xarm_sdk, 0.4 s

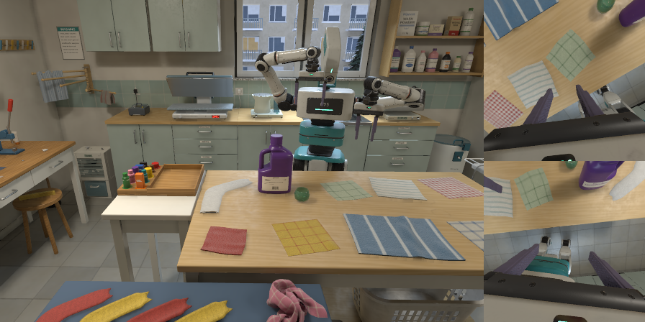R 294 -83 386, 0 0 -100, 0 -100 0, 128. L 450 201 258, 1 0 -100, -18 -98 0, 60. Base. Camera 1941 -13 681, -90 -25 -37, -26 96 0
right.set_servo_cartesian([294.0, -83.1, 386.1, 179.9, 0.1, 0.0])
right.set_gripper_position(850)
left.set_servo_cartesian([449.9, 201.4, 257.8, -179.9, -0.3, -10.1])
left.set_gripper_position(396)
base.move(0.0, 0.0, 0.0)

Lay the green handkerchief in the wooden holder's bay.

right.set_servo_cartesian([293.9, -83.3, 386.1, 180.0, 0.0, 0.0])
left.set_servo_cartesian([449.9, 200.9, 257.9, -179.7, -0.2, -10.1])
base.move(0.0, 0.0, 9.6)
